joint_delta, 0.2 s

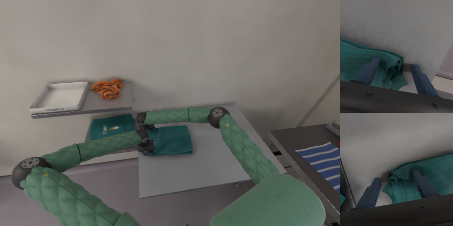R joints 98 -11 -116 64 -92 73 74, 871 289 25, 31 -16 -94, 1 -98 17, 65. L joints 106 61 -121 120 90 -60 58, 662 289 22, 6 -18 -98, -2 98 -18, 67. Torso joints 610. Base. Camera 33 227 966, 73 -9 -67, -10 -99 2

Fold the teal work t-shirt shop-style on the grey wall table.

R499499500499499499499501 L499500500500499501500500 B500500500
